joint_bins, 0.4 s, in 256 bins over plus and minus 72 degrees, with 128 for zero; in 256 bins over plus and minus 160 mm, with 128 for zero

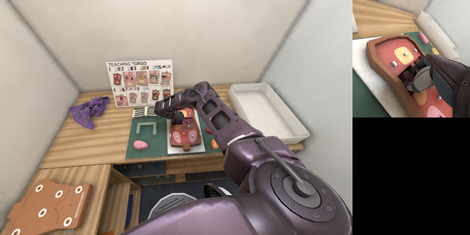R joints 77 18 -129 59 75 -76 150, 536 -226 37, 3 0 -100, -8 -100 0, 12, tips 12 22 104, 13 55 105, 6 37 59, -8 35 52, -18 34 47. Torso joints 762. Base. Camera 120 -32 676, 56 -24 -79, -40 -91 0

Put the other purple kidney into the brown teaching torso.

131 130 128 133 128 126 129 47 127 124 128 128 132 128 128 128 128 128 128 128 128 128 128 128 128 128 128
